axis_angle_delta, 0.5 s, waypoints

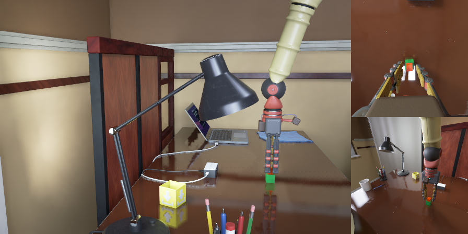R 435 294 812, -1 -1 -100, 71 -71 0, 42. Camera -304 1208 1187, 82 -55 -17, -56 -83 -1

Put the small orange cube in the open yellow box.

position: 0.0 0.0 0.0; rotation: 0.72 -0.69 0.01 0.1; gripper: 1.5
